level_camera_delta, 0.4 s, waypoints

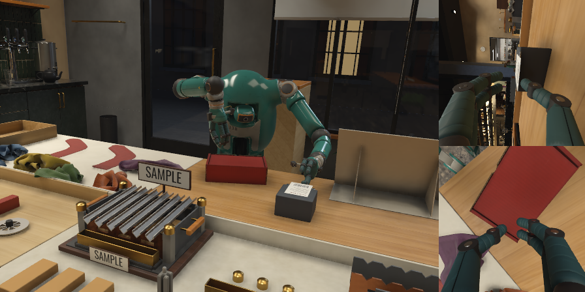R 15 371 1419, 12 99 9, 59 1 -81, 16, tips 0 -17 146, 12 16 147, -12 16 147. L 328 440 1226, -43 -1 -90, -1 100 0, 30, tips 0 24 145, 12 -23 147, -12 -23 146. Base. Camera 530, 1 26 96, 100 -4 0

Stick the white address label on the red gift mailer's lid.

R498500497499497500499t500500500i500499500m500500500 L499509498500499500501t500501500i500499500m500500500 B500500500
